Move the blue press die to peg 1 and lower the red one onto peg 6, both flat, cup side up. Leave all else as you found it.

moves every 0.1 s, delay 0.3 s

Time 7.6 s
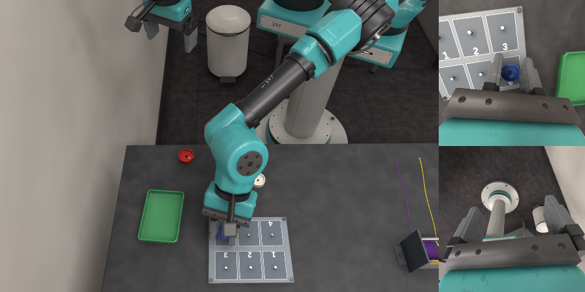C556 R472631416500600500411500546094 L501669309485587452405499530030

L538495475
L540503474
L536511476
L528518481
L518520488
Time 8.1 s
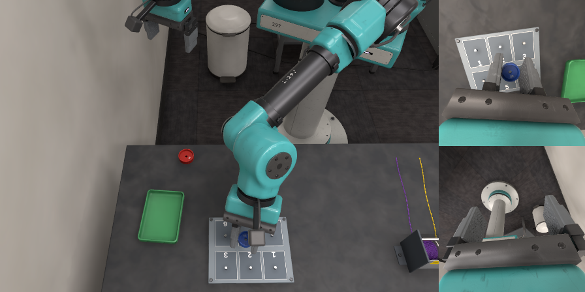C556 R472631416500600500411500546094 L513661300485587452405499530030

L509516494
L503509498
hold
hold
hold
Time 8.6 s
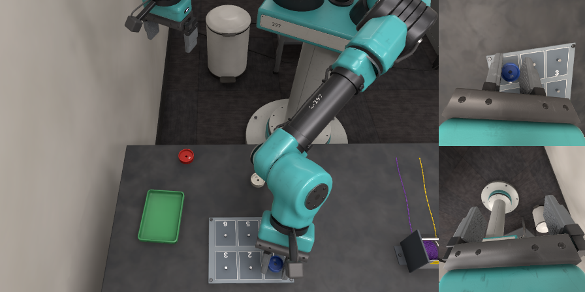C556 R472631416500600500411500546094 L526669292485587452405499530030

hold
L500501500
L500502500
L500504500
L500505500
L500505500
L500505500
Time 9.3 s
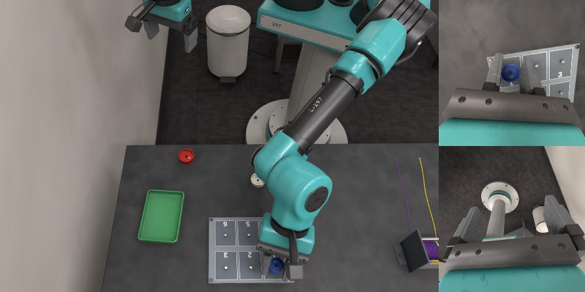C556 R472631416500600500411500546094 L527670291485587452405500530030

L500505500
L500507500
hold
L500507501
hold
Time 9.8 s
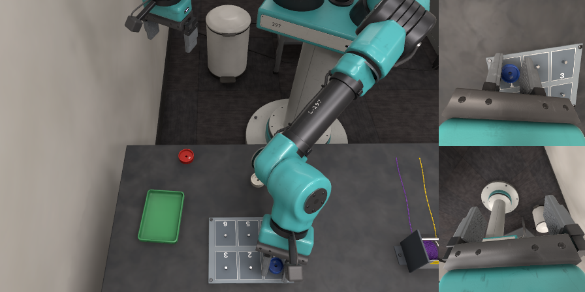C556 R472631416500600500411500546094 L527672291485586452405500530030

hold
hold
L500503501
L500504501
L500505501
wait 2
L500506501
hold
L500507501
L500508502
hold
